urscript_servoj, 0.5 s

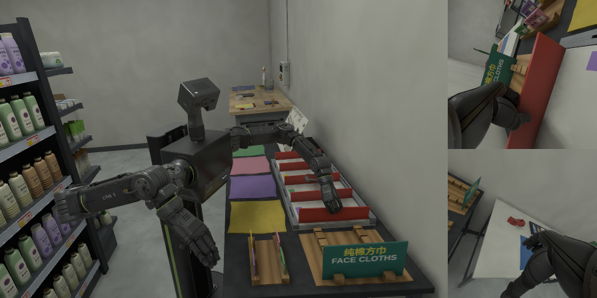R joints 68 112 -43 121 102 -72 16, 359 -441 317, 0 0 -100, 100 0 0, 81, tips 13 -10 103, 18 89 104, 3 90 105, -11 90 102, -24 88 86. L joints 79 61 -94 103 89 -36 -48, 546 209 70, 39 9 -92, -20 98 2, 0, tips 13 -33 104, 19 -47 106, 3 -44 105, -10 -40 102, -23 -42 92. Torso joints 684. Base. Camera 723 -842 782, -51 78 -37, 85 51 -10
servoj([1.1786, 1.9599, -0.7449, 2.1140, 1.7766, -1.2538, 0.2747]) # right
rq_move(0) # right
set_thumb([0.013, -0.010, 0.103]) # right
set_index([0.018, 0.089, 0.104]) # right
set_middle([0.003, 0.090, 0.105]) # right
set_ring([-0.011, 0.090, 0.102]) # right
set_little([-0.024, 0.088, 0.086]) # right
servoj([1.3768, 1.0622, -1.6371, 1.8011, 1.5564, -0.6357, -0.8307]) # left
rq_move(255) # left
set_thumb([0.013, -0.033, 0.104]) # left
set_index([0.019, -0.047, 0.106]) # left
set_middle([0.003, -0.044, 0.105]) # left
set_ring([-0.010, -0.040, 0.102]) # left
set_little([-0.023, -0.042, 0.092]) # left
set_torso([0.684])
set_base([0.000, 0.000, 0.0000])

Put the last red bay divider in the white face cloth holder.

servoj([1.1794, 1.9613, -0.7453, 2.1143, 1.7777, -1.2536, 0.2740]) # right
servoj([1.3692, 1.0652, -1.6515, 1.8264, 1.4645, -0.6083, -0.7724]) # left
set_thumb([0.012, -0.062, 0.088]) # left
set_index([0.016, -0.027, 0.096]) # left
set_middle([0.003, -0.039, 0.102]) # left
set_ring([-0.009, -0.037, 0.100]) # left
set_base([0.000, 0.000, -0.0001])
